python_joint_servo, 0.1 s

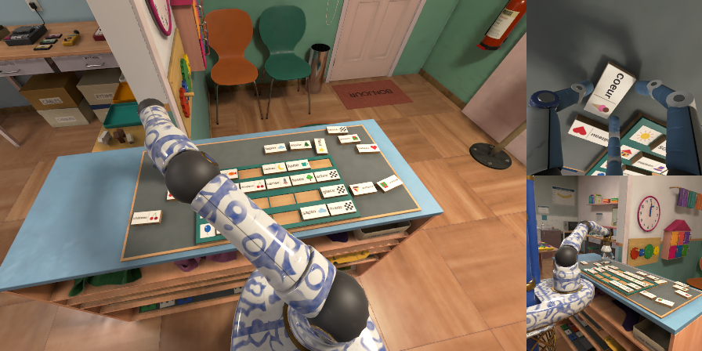R joints -48 62 -36 52 32 75 110, 578 345 33, 0 0 -100, -1 -100 0, 65, tips 0 -41 147, 35 21 147, -35 20 147. Torso joints 496. Base. Camera 14 138 663, 61 -11 -79, -18 -98 0
arm.servo_j([-0.839, 1.075, -0.622, 0.900, 0.565, 1.302, 1.924])
arm.gripper.move(0.065)
arm.move_thumb(0.000, -0.041, 0.147)
arm.move_index(0.035, 0.021, 0.147)
arm.move_middle(-0.035, 0.020, 0.147)
torso.move(0.496)
base.move(0.000, 0.000, 0.000)

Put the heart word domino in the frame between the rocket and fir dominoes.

arm.servo_j([-0.841, 1.079, -0.619, 0.908, 0.566, 1.289, 1.920])
arm.move_middle(-0.035, 0.020, 0.146)
